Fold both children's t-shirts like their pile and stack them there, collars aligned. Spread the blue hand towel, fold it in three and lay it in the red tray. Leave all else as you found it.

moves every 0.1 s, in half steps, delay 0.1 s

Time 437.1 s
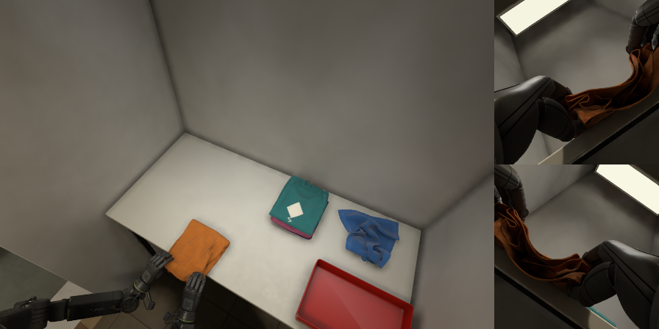C552 R448766320525529592508404528008t514532601i517552604m503555604r490554603l476556592e463740214 L421766335565529570480596479006t514466601i518448604m503445604r490446602l477444592e324739283

R499500498t501510496i500492498m501496499r500497500l501497500 Lt501490496m500504499r500504500l500503500
Rt501511496i500491498m501496499 Lt501489496i499509497m500504499l500503500
Rr500498500l500498500 L501500497r500502500
Rt501512495i499490497m500495499r500498500l500498500 Lt501489495i500510497m500504499r500502500l500502500
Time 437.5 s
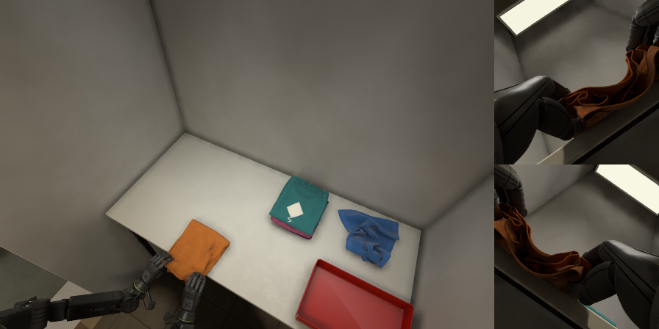C552 R448766320525529592508404528005t514534601i518552604m504552604r490550603l477552592e463740214 L421766335565529570480596479004t514465601i517448604m503449604r490450602l477449592e324739283

Rt501513495r500497500l500498500 Lt501488495i500511497l500502500
Ri500489497m500495499l500498500 L499500498m501505499
Rm500495499l500498500 Lr500502500
Rt501514494 Lt501487494i500511496l500501500
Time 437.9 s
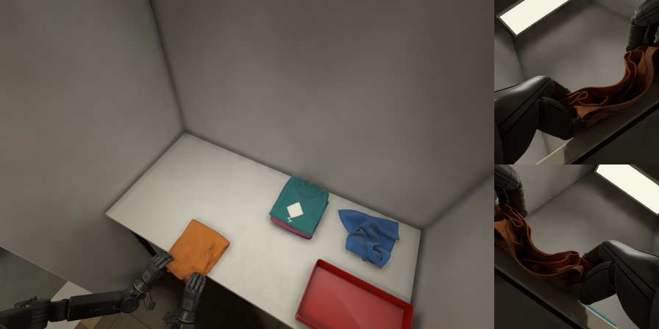C552 R448766320525529592508404528004t514534602i518551605m504550604r490547603l477549592e463740214 L421766335565529570480596479003t514465602i517448605m503450604r490452603l477451592e324740283

Rt500515494i499488496m500494498r500498500l500498500 Li500512496m500505498l500501500
Lt501486494
Rm500494498
Rt501516493i499487496l500499500 Lm500505498r500501499l500501500
Rr500499499
Rt501517493m501494498l500499500 Lm500506498r500501500
Ri499487495r500499500 Lr500501500
Rm500493497r500499500l500499500
Rt501518492i499486495m500493497 Lt501485494i500512496
Rr500499500l500499500 Lr500501500
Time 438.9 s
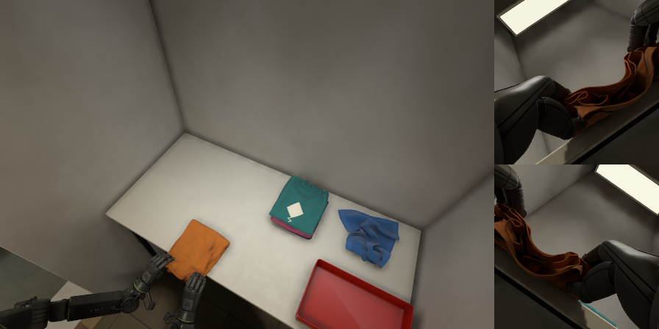C552 R448766320525529592508404528004t514533603i517551606m503549605r490544602l477546592e463740214 L421766335565529570480596479003t514465602i517449605m503451605r490454602l476453592e324740283

Li499513496l500501500
R502496499 L499496498r500502500
R502490499498500501500 L500488500498500501500t501484493m501506497
R503480501496500500500 L501478502496500505500
R504468502492500503500 L500466504493500507500
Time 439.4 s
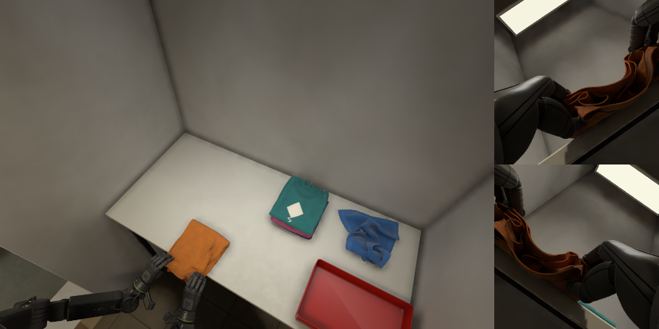C552 R448766320525530592508405529004t514533603i517551606m503549605r490543602l477545592e463740214 L421765335565530570480595478003t514465603i517449606m503451605r490455603l476454592e324739283

R505456504488500503500 L501454506491500508500i500514495m500507498
R504448507486500504500 L503446508489500509500l500501500
R506442510483500503500 L506440510489500512500
R510438515482500504500 L508436514485500514500t501483493r500501500
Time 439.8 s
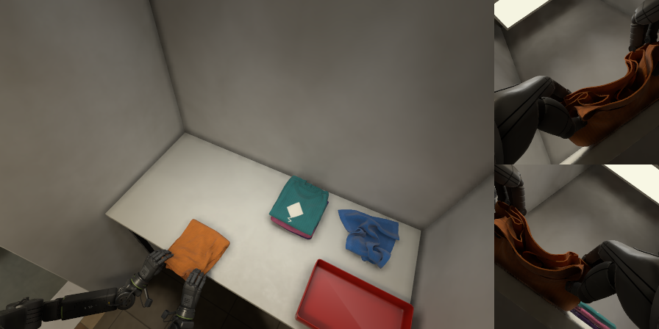C552 R449759321524537590510407536004t514533603i517551606m503548605r490543602l477545592e466739210 L421758337563537568475593472002t514466603i518449606m503451606r490456603l476454592e320738282

R512432519478500507500 L511432517483500515500
R513428520476500508500r500499500 L511426521482500516500t501482492i499514495r500502499l501501500
R512424523474500507500m500493497 L514420522482500516500m501507497
R512420523474500507500e531482528 L515416524483502518500
